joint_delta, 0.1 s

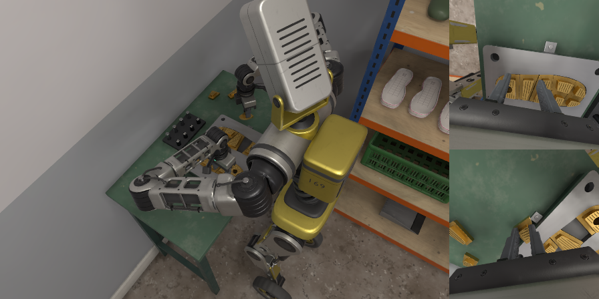R joints 78 60 -103 121 73 -73 16, 347 -230 77, -1 0 -100, -75 66 0, 20. L joints 76 26 -105 122 67 -79 3, 285 53 70, 1 0 -100, 99 -13 1, 50. Torso joints 459. Base. Camera -154 539 1169, 36 -43 -83, -83 -55 -8

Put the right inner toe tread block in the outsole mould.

R483395536452504472792495 L526616495542514515423500 T499 B500500500
